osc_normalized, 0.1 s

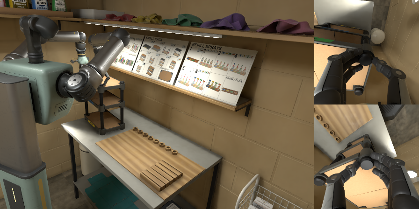R 525 -13 1184, 7 5 -100, -63 78 0, 33, tips 0 -26 145, 23 18 146, 0 25 147, -23 21 146. L 680 259 1183, 7 -2 -100, 41 91 1, 31, tips 0 22 144, 23 -17 144, 0 -27 147, -23 -16 144. Base. Camera -664 -891 1619, 87 33 -37, 37 -93 6

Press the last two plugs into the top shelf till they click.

[-0.002, -0.002, 0.001, 0.000, 0.000, 0.000, 0.71, 0.000, 0.000, 0.000, 0.000, -0.004, -0.006, 0.000, 0.000, 0.000, 0.000, 0.000, 0.000, 0.000, 0.000, 0.000, 0.000, 0.000, 0.000, 0.74, 0.000, 0.011, 0.004, 0.000, -0.011, 0.002, 0.000, -0.014, 0.004, 0.000, -0.007, 0.001, 0.000, 0.000, 0.000]
